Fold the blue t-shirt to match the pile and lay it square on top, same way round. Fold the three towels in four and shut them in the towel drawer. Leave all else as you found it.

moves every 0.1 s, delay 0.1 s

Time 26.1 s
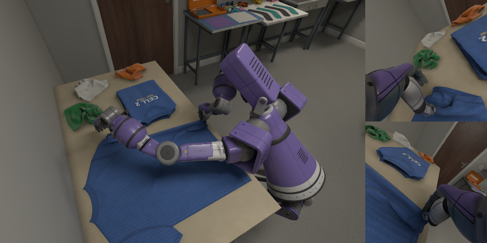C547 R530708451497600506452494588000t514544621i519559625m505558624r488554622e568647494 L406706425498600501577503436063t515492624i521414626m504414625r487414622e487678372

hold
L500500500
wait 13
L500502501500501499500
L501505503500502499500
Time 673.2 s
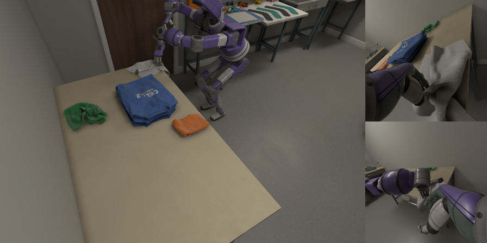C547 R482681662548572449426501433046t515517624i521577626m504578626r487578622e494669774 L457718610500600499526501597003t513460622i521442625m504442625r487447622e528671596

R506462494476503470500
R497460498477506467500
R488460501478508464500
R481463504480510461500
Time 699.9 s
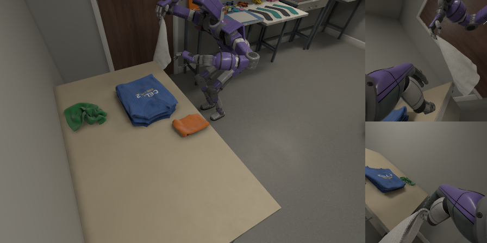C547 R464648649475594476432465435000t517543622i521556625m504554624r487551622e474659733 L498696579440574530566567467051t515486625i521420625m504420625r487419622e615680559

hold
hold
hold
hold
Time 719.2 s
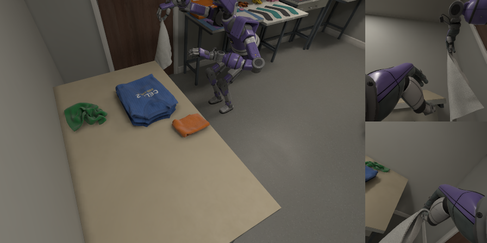C547 R464652649468594492408467478000t516543622i521556625m504555624r487551622e509652725 L521707624411541520546577544055t515488625i521418625m504418625r487418622e644714597

R501502499500509500500 L495507510509491504500
R500502500500509500500 L496508511510491504500
R500502500500509500500 L495508511510490504500
R500502500500509499500 L495508512510490504500i500499500m500499500
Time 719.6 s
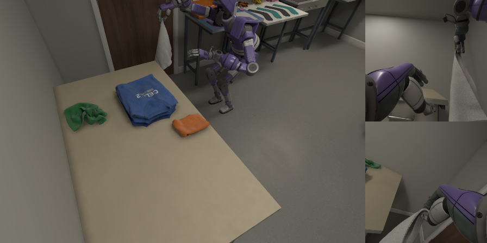C547 R465653649467594496406467490000t516543622i521556625m504555624r487551622e511650721 L519710628407534513535572560056t515489625i521418625m504418625r487417622e638727605

R501502500500508499500 L495508511509490504500
R501501500500508500500 L495508512510490504500
R501502499501508500500 L495507512510490504500
R500502499500508500500 L495508512510490504500t500501500r500499500
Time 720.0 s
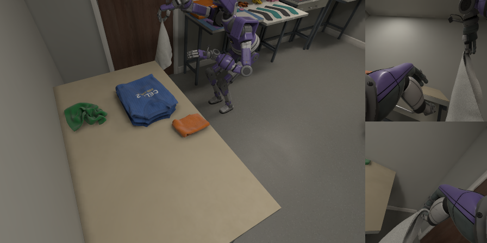C547 R465654650468595500405468501000t516543622i521556625m504555624r487551622e513650717 L516713632404528504522564574057t515489625i521417625m504417625r487417622e632739617

R500501499500508500500 L495508512509491503500
R500501500500507500500 L495507512509491503500
R501502499500507500500 L495507512510490504500
R501502500500508500500 L494508512510490504500i500499500m500499500r500499500
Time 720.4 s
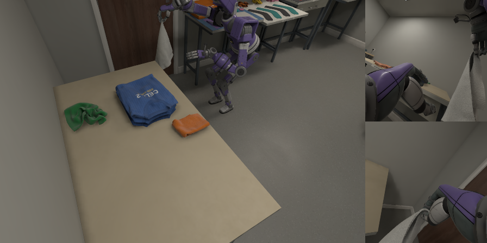C547 R465654649468595504406468511000t516543622i521556625m504555624r487551622e515649712 L514716637403523495508554584058t515490625i521417625m504417625r487416622e626748631

R501501499500508500500 L494508512510490504500
R501501499500508500500 L494508513510490504500t500501500e483507530
R500502499500508500500e509494490 L495508513510490504500e480503521
R500502499500508500500 L494507513510491504500e478501515
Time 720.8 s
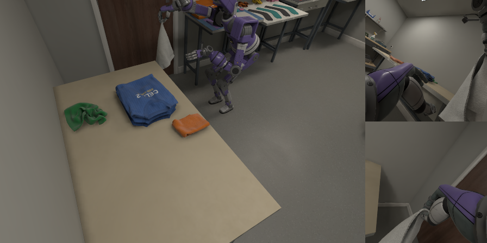C547 R465655649469595507408468522000t516543622i521556625m504555624r487551622e518648708 L512719641403519484493541591059t515490625i521416625m504416625r487415622e620753646

R500502499500507500500 L494508513510491503500e479501520
R501502499500507500500e510496488 L494507513509490503500i500499500m500499500
R501501499500508500500 L494507513509490503500
R501501499500508500500 L494507514510490504500e481498524
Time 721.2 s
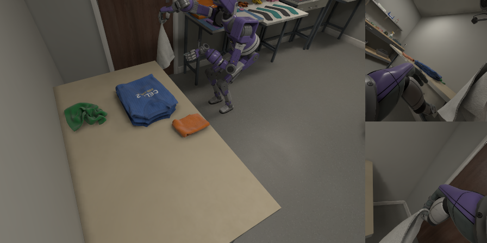C547 R465656649470595511411468532000t516543622i521556625m504555624r487551622e522647703 L510722646405517473478528594060t514491625i521416625m504416625r487415622e611753655

R500502499500508500500 L494508513510491504500e478496516
R500501499500508500500e519497483 L494507514510491504500t501501500r500499500e476494511
R500500499500507500500 L495506512509492503500e478493508
R501500499500506500500 L495505511508492503500t500501500e479493506
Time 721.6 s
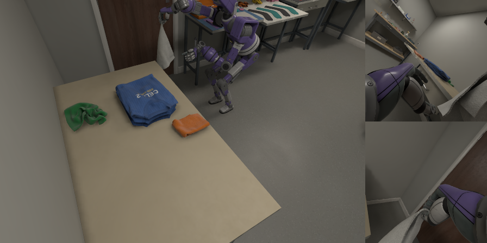C547 R466657649472595514415469542000t516543622i521556625m504555624r487551622e529646696 L508725651409516462464513592060t515491625i521415625m504415625r487415622e603752662

R501501499500504500500 L496506509507493502500e482494506
R501501500500503500500e527504478 L496505507506495501500e486494505
R501500502500502501500e516503487 L497503506504497501500e490495503
R502500501500502501500e501501499 L498502504503497501500e491496501
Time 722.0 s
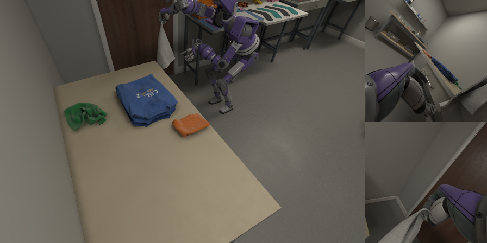C547 R466657649473595515417469547000t516543622i521556625m504555624r487551622e539647688 L506727655412517455455503589061t515491625i521415625m504415625r487414622e595749665

Re492499505
L499500501
hold
hold
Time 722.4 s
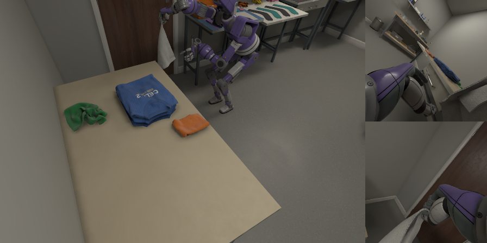C547 R466657649473595516419469549000t516543622i521556625m504555624r487551622e539647688 L506728656413517453452500588061t515492625i521415625m504415625r487414622e593748665

hold
hold
hold
hold
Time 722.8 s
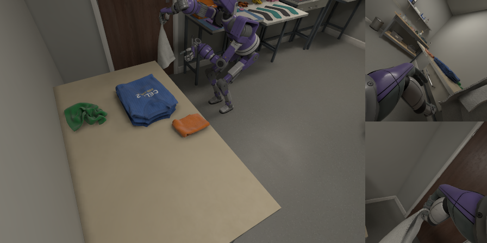C547 R466657649473595516419469549000t516543622i521556625m504555624r487551622e539647688 L506727656413518453453500588061t515492625i521415625m504415625r487414622e593748665

hold
hold
hold
hold
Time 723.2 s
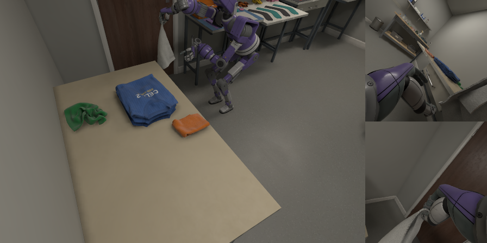C547 R466657649473595516419469549000t516543622i521556625m504555624r487551622e539647688 L506727656413518453453500588061t515492625i521415625m504415625r487414622e593748665

hold
hold
hold
hold
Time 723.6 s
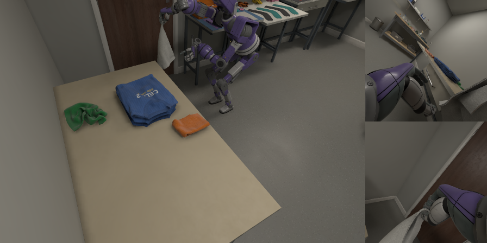C547 R466657649473595516419469549000t516543622i521556625m504555624r487551622e539647688 L506727656413518453453500588061t515492625i521415625m504415625r487414622e593748665

hold
hold
hold
hold
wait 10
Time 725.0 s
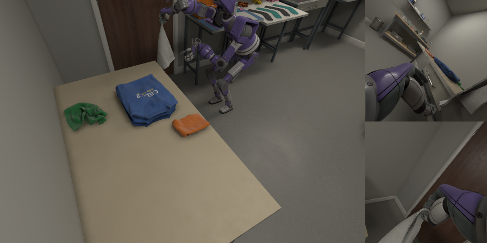C547 R466657649473595516419469549000t516543622i521556625m504555624r487551622e539647688 L506727656413518453453500588061t515492625i521415625m504415625r487414622e593748665

hold
hold
hold
hold
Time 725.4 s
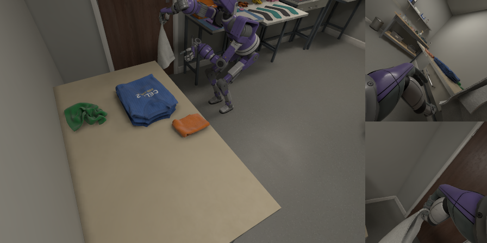C547 R466657649473595516419469549000t516543622i521556625m504555624r487551622e539647688 L506727656413518453453500588061t515492625i521415625m504415625r487414622e593748665

hold
hold
hold
hold
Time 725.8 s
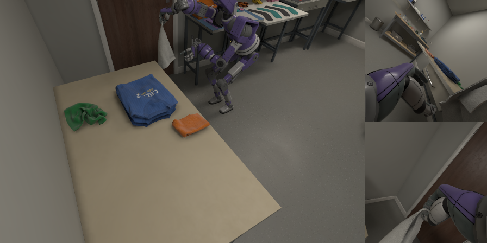C547 R466657649473595516419469549000t516543622i521556625m504555624r487551622e539647688 L506727656413518453453500588061t515492625i521415625m504415625r487414622e593748665

hold
hold
hold
hold
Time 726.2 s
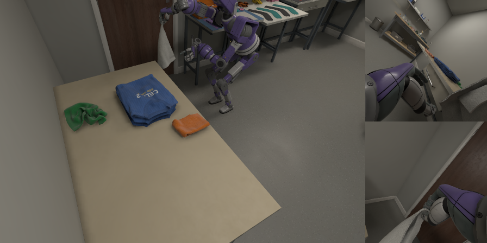C547 R466657649473595516419469549000t516543622i521556625m504555624r487551622e539647688 L506727656413518453453500588061t515492625i521415625m504415625r487414622e593748665

hold
hold
hold
hold
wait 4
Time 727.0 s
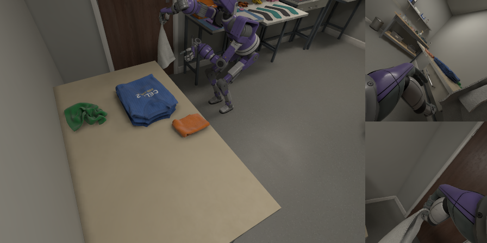C547 R466657649473595516419469549000t516543622i521556625m504555624r487551622e539647688 L506727656413518453453500588061t515492625i521415625m504415625r487414622e593748665

hold
hold
hold
hold
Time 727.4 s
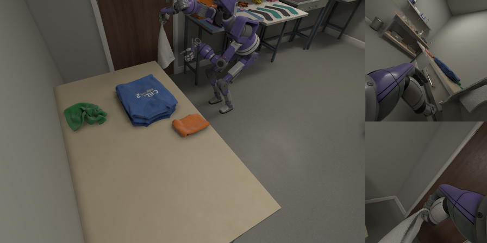C547 R466657649473595516419469549000t516543622i521556625m504555624r487551622e539647688 L506727656413518453453500588061t515492625i521415625m504415625r487414622e593748665

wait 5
L499500500
L496499499501499499500e494497498
Re500500500 L492496498501499498500t500498500i500502500m500502500r500502500e487494496
R500500501 L486494497502498497500t500496500m500501500e479489494
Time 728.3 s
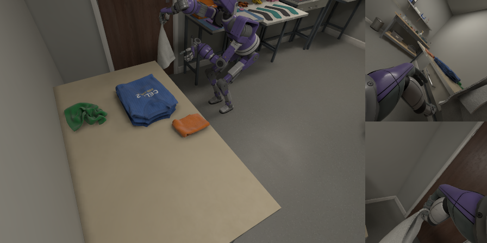C547 R466657649473595516419469549000t516543622i521556625m504555624r487551622e538646688 L505727656414519453452500588061t515491625i521415625m504415625r487414622e592747665

Re503501498 L481493496503498495500t500499500m500502500e473485494
Re505501496 L475493493504496493500m500501500r500503500e467479493
Re511503491 L471494490505496492500t500495500i500504500m500502500r500506500e464475491
Re511503491 L472498487504497495500t500499500i500502500m500502500r500502500e470477489
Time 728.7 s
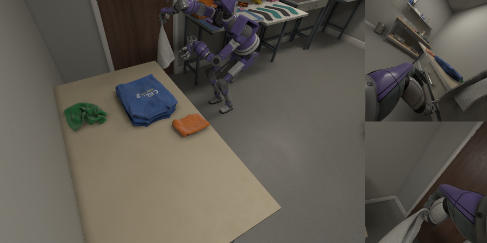C547 R466657649473595516419469549000t516543622i521556625m504555624r487551622e536646690 L496725653418527450448500585057t515490625i521417625m504417625r487418622e582742663

Re510503491 L475502487t500496500i500505500m500505500r500505500e478481487
Re510503491 L480505488500500499500t500496500i500505500m500505500e486486487
Re509503492 L484506489i500505500m500505500r500505500e489488487
Re508502493 L489506493t500496500i500504500m500504500e493492490
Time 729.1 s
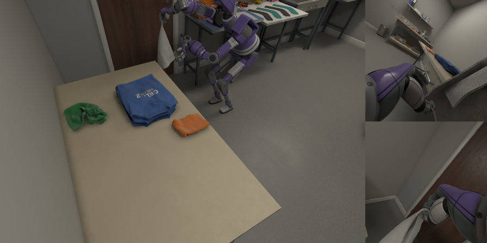C547 R466657649473595516419469549000t516543622i521556625m504555624r487551622e537646690 L487726648420531449446500584047t515485625i521423625m504422625r487423622e572733658

Re508502493 L493505495m500501500e496495493
Re508502493 L496503497t500492498i500505499m500502499e498498496
Re508502493 Lt500498500i500501500m500501500
Re508502493 Li500499500
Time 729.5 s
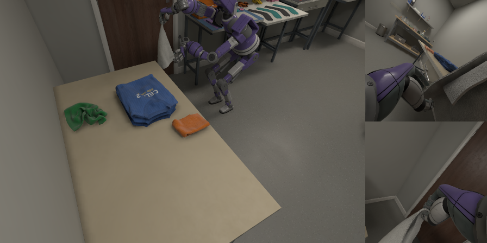C547 R466657649473595516419469549000t516543622i521556625m504555624r487551622e537646690 L484728646420531449446500584036t515478624i521428625m504425625r487425622e569731655

Re508502493
Re508502493 Lt500501500
Re508502493
Lt500498500i500502500m500503500r500502500
Lt500494499m500501500
Lt500498500m500502500
Lt500494499i500503500m500502500
Lt500499500m500503500r500503500
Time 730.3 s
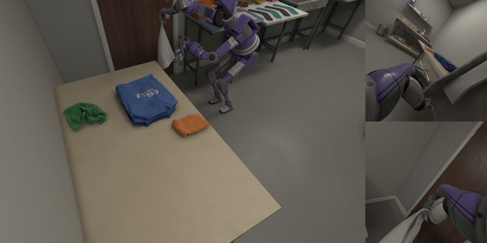C547 R466657649473595516419469549000t516543622i521556625m504555624r487551622e537646690 L484728646420531449447500585034t515476624i521428625m504427625r487427622e569731655

Lt500498500i500501500m500501500
Lt500493499i500504499m500502499r500505500
Lt500501500i500501500m500501500
Lt500495499i500504500m500502500
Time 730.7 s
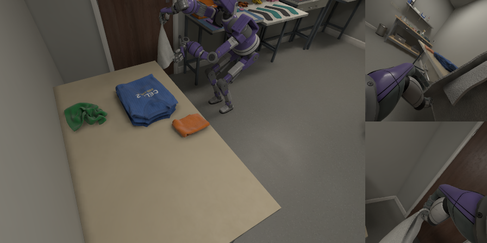C547 R466657649473595516419469549000t516543622i521556625m504555624r487551622e537646690 L484728646420531449447500584027t515473624i521431625m504430625r487431622e569731655

Lt500502501i500500501
Lt500498500i500501500
Lt501490497i499506498m500503499
Lt500499500i500503500m500504500r500502500
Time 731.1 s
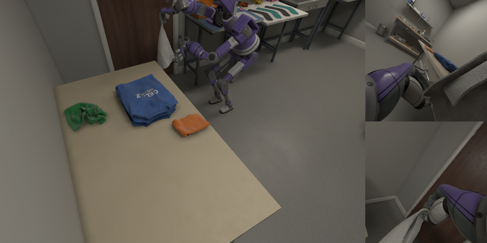C547 R466657649473595516419469549000t516543622i521556625m504555624r487551622e537646690 L484728646420531449447500584023t515471624i521434625m504432625r487433622e569731655

Lt500500501i500501500m501500500r500505500
Lt499505502i500498501m500500501r500502500
Lt500499500i500501500m500501500r500504500
Lt501491498i500506499m500504500r500504500
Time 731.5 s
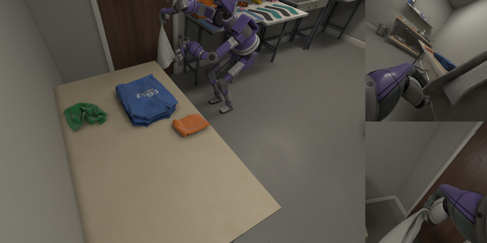C547 R466657649473595516419469549000t516543622i521556625m504555624r487551622e537646690 L484728646420531449447500584020t515470624i521436625m504434625r487436622e569731655

Lt500499500i500502500m500504500r500501500
Lt500497500i500501500m500501500
Lt499504501i500499501m500501500
Lt500498500i500502500m500501500r500504500
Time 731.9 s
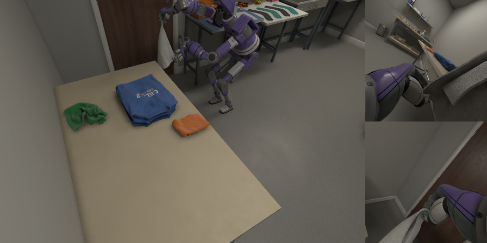C547 R466657649473595516419469549000t516543622i521556625m504555624r487551622e537646690 L484728646420531449447500585012t515465624i521439625m504437625r487438622e569731655

Lt500501500i500501500r500502500
Lt500497500i500502500
Lt501490497i500506498m500503499
Lt499500500i500501500m500501500r500502500
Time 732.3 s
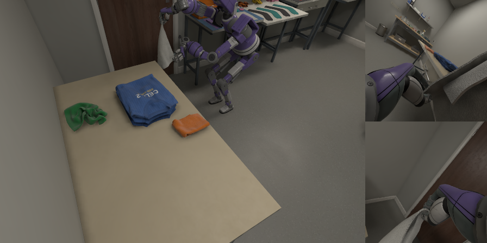C547 R466657649473595516419469549000t516543622i521556625m504555624r487551622e537646690 L484728646420531449447500584010t515464624i521441625m504438625r487440622e569731655

Lt500494498i500504499m500503499r500505500
Lt501490496i499506498m500504499
Lt501488496i499507498
Lt502488495i500507497m500503499
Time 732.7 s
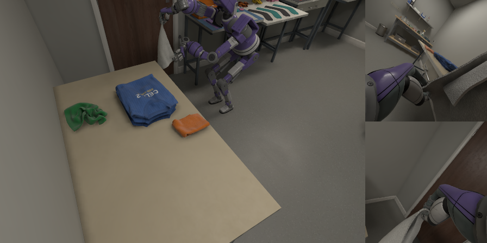C547 R466657649473595516419469549000t516543622i521556625m504555624r487551622e537646690 L484728646420531449447500584002t515460622i521444624m504442624r487444622e569731655

Lt502486495i500509497m500503499r500501500
hold
Lt502486494m500503499r500501500
Lt502485494i499510496m500503499r500502500
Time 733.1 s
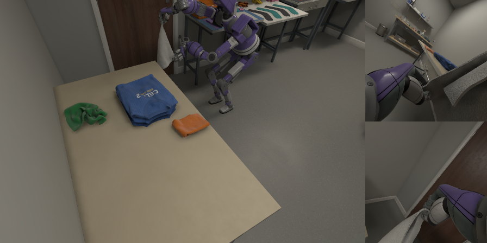C547 R466657649473595516419469549000t516543622i521556625m504555624r487551622e537646690 L484728646420531449447500584000t515458622i521444625m504444624r487446622e569731655

Li499511496
hold
Lm501503499
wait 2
Lt502484494
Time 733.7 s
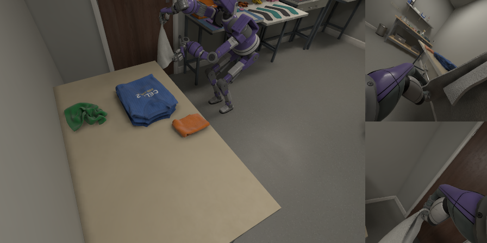C547 R466657649473595516419469549000t516543622i521556625m504555624r487551622e537646690 L484728646420531449447500584000t515458622i521444625m504444624r487447622e569731655

Lm500504499r500501500
hold
Lt502484493i499512496
hold
Lr500501500
Lt502483493i500513495m500504498
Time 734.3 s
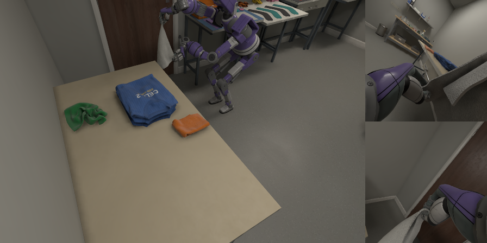C547 R466657649473595516419469549000t516543622i521556625m504555624r487551622e537646690 L484728646420531449447500584000t515458623i520444625m504445625r487448622e569731655

hold
Lm500505498
hold
hold
Lr500501500
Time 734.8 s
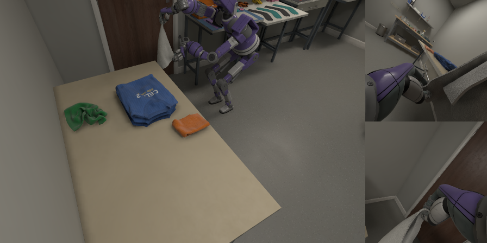C547 R466657649473595516419469549000t516543622i521556625m504555624r487551622e537646690 L484728646420531449447500584000t516458623i522444625m504446624r487449622e569731655

hold
hold
hold
L500500500499502500500
R500500500500499500500 L500500500497504499500e501499489
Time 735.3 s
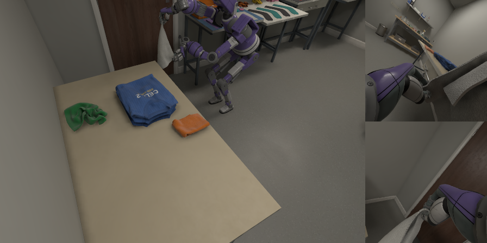C547 R466657649473595516419469549000t516543622i521556625m504555624r487551622e537646690 L484728646420531449447500584000t516458623i522444625m504446624r487450622e569731655

R500500500500498500500 L501500499495506498500e501497481
R499500500500498500500 L501499499493508498500e502496476
R500500500500497499500 L501500498491510497500
R500499500500496499500 L501500497489512497500e513506478
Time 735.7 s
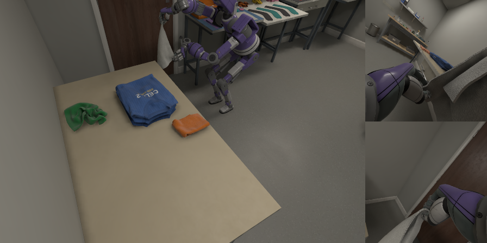C547 R466657649473595516418468547000t516543622i521556625m504555624r487551622e533645693 L484728646417530453452505588000t516458623i522444625m504446624r487450622e570730648

R500499501500496500500 L501499497489513497500e517509480
R500500501500497500500 L501498498489514497500
R501500501500497500500 L502497497488514496500
R501500501500496500500 L502497496488513496500
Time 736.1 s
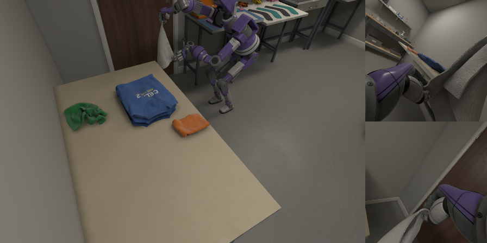C547 R466657649472595514415469543000t516543622i521556625m504555624r487551622e529644697 L484727646410527465471522593000t516458623i522445625m504447624r487450622e576732640

R501499501500496500500 L502497496488513497500
R500499502500496499500 L502496496489514497500
R500499501500496499500 L502496495489514497500
R500499502499496500500 L502495495488514497500
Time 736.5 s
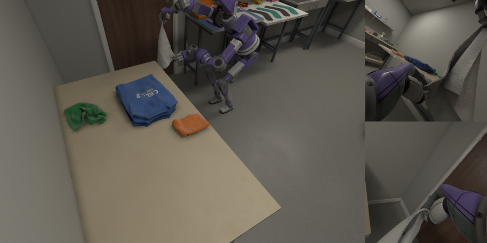C547 R466657650472595513413469538000t516543622i521556625m504555624r487551622e526643701 L485726645406527478489539592000t516458623i522445625m504447624r487450622e582731629

R501499502500496500500 L502495495488513497500
R500499502500497500500 L502494495489513497500
R501499501500496500500 L503494494489513496500e514483471
R500499502500496500500 L503493494488514496500
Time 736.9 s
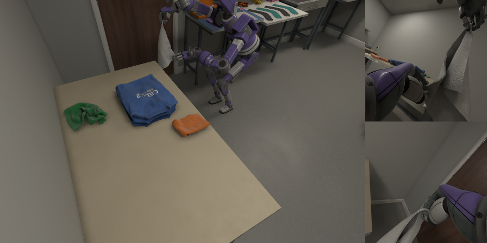C547 R467657650471595511411469533000t516543622i521556625m504555624r487551622e523643705 L486724643405529491508553584000t517458623i522445625m504447624r487450622e588728617

R501499503500496500500 L502493494489514497500
R500499503500497500500 L502493494489514497500
R501500502500497500500 L502492494489513497500
R501499502500496499500 L503492493489513496500
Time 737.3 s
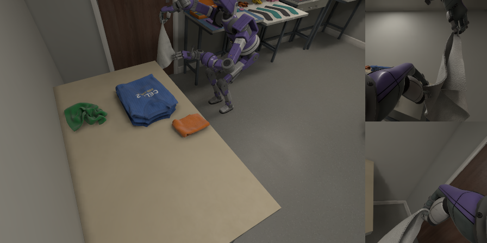C547 R467656651470595510409469528000t516543622i521556625m504555624r487551622e520643709 L487721641406533505526565571000t517458623i522444625m504447624r487450622e594720606

R501499503500496499500 L503491493489514496500
R501499503500496500500 L503490493488514497500
R500499503500496500500 L503490494488513497500
R500499503500496500500 L502491493489513496500
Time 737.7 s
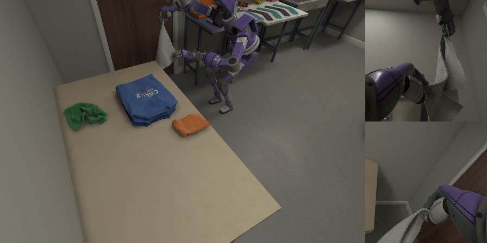C547 R467656652470595508408469523000t516543622i521556625m504555624r487551622e518643713 L488718639410539517542574553000t517458623i522444625m504447624r487450622e600711598

R500498503500497500500 L502490493489513496500e512474485
R501498503500496500500 L503489492489513497500e511471486
R501498503500496500500 L503488492489514497500
R501499504500496500500 L503489492489514496500
